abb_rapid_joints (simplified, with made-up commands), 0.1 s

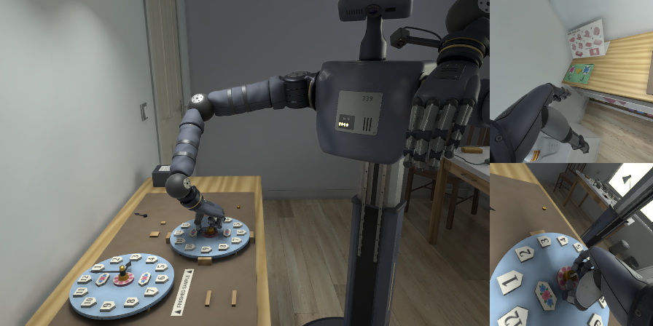R joints 76 57 -115 87 110 -81 -136, 361 -363 48, -3 -7 -100, -94 33 0, 9, tips 17 30 107, 18 63 108, 7 44 65, -10 41 58, -21 40 53. L joints 89 64 -55 122 76 -98 52, 476 268 455, 0 0 -100, -100 0 0, 96, tips 15 12 123, 21 -106 124, 4 -106 125, -12 -107 122, -28 -104 102. Torso joints 807. Base. Camera 1042 403 607, -71 -64 -30, -66 75 -2
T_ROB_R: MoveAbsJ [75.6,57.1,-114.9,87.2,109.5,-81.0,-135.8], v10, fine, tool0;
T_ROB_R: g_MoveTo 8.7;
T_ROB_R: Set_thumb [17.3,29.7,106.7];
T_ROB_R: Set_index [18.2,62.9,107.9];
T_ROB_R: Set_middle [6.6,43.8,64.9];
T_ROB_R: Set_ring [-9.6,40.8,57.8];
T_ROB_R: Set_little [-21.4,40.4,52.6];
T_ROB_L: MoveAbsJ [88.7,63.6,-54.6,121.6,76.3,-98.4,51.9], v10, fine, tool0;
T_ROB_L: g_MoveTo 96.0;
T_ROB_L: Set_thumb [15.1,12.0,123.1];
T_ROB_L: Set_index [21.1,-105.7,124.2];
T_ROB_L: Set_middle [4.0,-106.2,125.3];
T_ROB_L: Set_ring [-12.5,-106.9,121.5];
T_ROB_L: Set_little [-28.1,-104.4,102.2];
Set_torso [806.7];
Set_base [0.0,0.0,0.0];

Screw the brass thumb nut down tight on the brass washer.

T_ROB_R: MoveAbsJ [72.3,63.1,-111.0,85.5,119.5,-72.7,-122.0], v300, fine, tool0;
T_ROB_R: g_MoveTo 0.0;
T_ROB_R: Set_thumb [18.0,35.9,104.3];
T_ROB_R: Set_index [19.1,56.7,105.4];
T_ROB_R: Set_middle [6.6,43.9,62.8];
T_ROB_R: Set_ring [-9.7,41.1,57.2];
T_ROB_R: Set_little [-21.2,40.8,51.3];
T_ROB_L: MoveAbsJ [88.6,63.7,-54.6,121.7,76.3,-98.3,51.9], v10, fine, tool0;
